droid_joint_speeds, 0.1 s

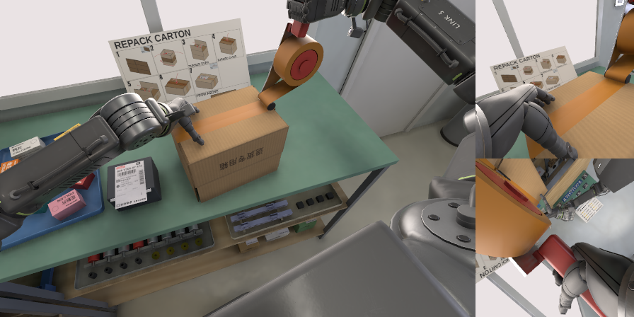R joints 56 77 -41 85 -24 59 20, 562 -363 1230, 92 38 -6, -38 92 -6, 2, tips -21 10 97, 13 24 72, 4 25 68, -8 20 65, -15 23 68. L joints 68 18 -75 104 39 -62 83, 512 -120 1027, -3 -51 -86, -97 21 -9, 81, tips 13 10 102, 18 -87 105, 4 -89 105, -11 -92 101, -23 -88 86. Torso joints 758. Base. Head -26 53. Camera 117 -34 1419, 54 -26 -80, -44 -90 0

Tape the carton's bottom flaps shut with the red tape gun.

[-0.02, 0.00, -0.01, 0.15, -0.05, -0.16, 0.02, 1.00, 0.002, -0.015, 0.010, 0.000, 0.000, 0.000, 0.000, 0.000, 0.000, 0.000, 0.000, 0.000, 0.000, 0.000, 0.000, 0.00, -0.01, 0.00, -0.02, 0.01, 0.01, -0.01, 0.12, 0.000, 0.000, 0.000, 0.000, 0.000, 0.000, 0.000, 0.000, 0.000, 0.000, 0.000, 0.000, 0.000, 0.000, 0.000, -0.001, 0.000, 0.000, 0.00, 0.00, 0.00]
